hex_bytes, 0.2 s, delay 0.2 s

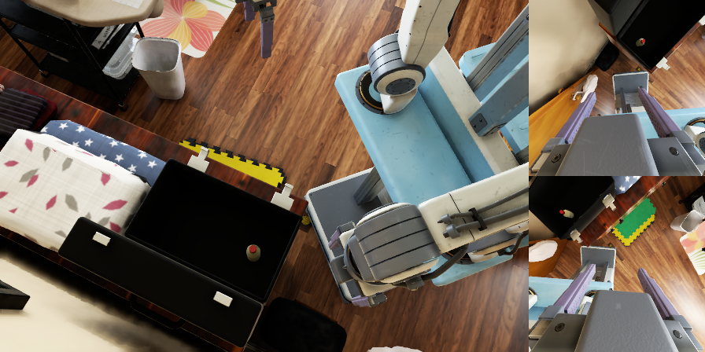R -11 590 502, 0 100 0, -34 0 94, 80. L 131 629 72, 0 100 0, -34 0 94, 80. Camera 1104, 0 94 35, 100 0 0

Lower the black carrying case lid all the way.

8008008008008008000008888248037ED8367AB92B
